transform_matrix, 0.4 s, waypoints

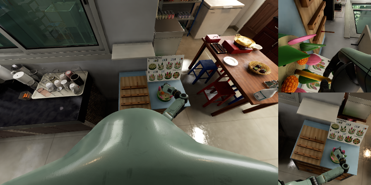R 629 -345 127, 79 -28 -55, 38 92 8, 1, tips 22 41 128, 25 67 130, 8 54 76, -14 51 68. Camera 97 -6 952, 50 -4 -86, -8 -100 0
matrix: -0.485 0.377 0.789 0.629 0.269 0.923 -0.275 -0.345 -0.832 0.079 -0.549 0.127; gripper: 0.001; thumb: 0.022 0.041 0.128; index: 0.025 0.067 0.130; middle: 0.008 0.054 0.076; ring: -0.014 0.051 0.068

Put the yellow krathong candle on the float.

matrix: -0.484 0.377 0.789 0.629 0.269 0.923 -0.276 -0.346 -0.833 0.078 -0.548 0.124; gripper: 0.000; thumb: 0.023 0.046 0.125; index: 0.025 0.062 0.127
